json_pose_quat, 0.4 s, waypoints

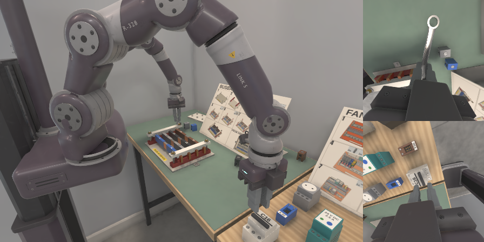R 407 -391 988, 1 0 -100, -100 1 -1, 21. L 468 329 945, 0 0 -100, 97 -25 0, 13. Base. Camera 116 -666 1361, 33 87 -38, 93 -38 -6
{"right": {"position": [0.407, -0.391, 0.988], "rotation": [0.004, -0.703, 0.712, -0.001], "gripper": 0.021}, "left": {"position": [0.468, 0.329, 0.945], "rotation": [0.002, -0.790, -0.613, 0.001], "gripper": 0.013}, "base": [0.000, 0.000, 0.000]}

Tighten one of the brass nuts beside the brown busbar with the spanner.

{"right": {"position": [0.406, -0.391, 0.988], "rotation": [0.005, -0.703, 0.712, -0.001]}, "left": {"position": [0.473, 0.327, 0.945], "rotation": [0.003, -0.830, -0.558, 0.001], "gripper": 0.000}}
